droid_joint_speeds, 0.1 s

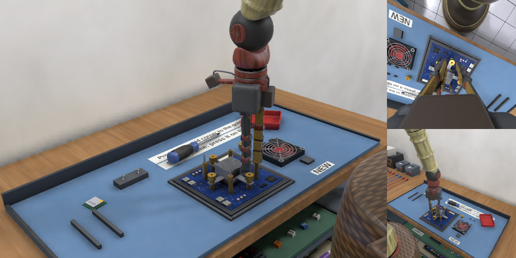R joints -17 3 40 113 0 23 158, 417 118 101, 1 0 -100, -63 77 -1, 27. Torso joints 253. Camera -304 622 596, 80 -41 -43, -48 -88 -4

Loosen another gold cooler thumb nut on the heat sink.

[0.03, 0.11, 0.13, -0.03, 0.15, -0.25, 0.13, 0.80, 0.000]
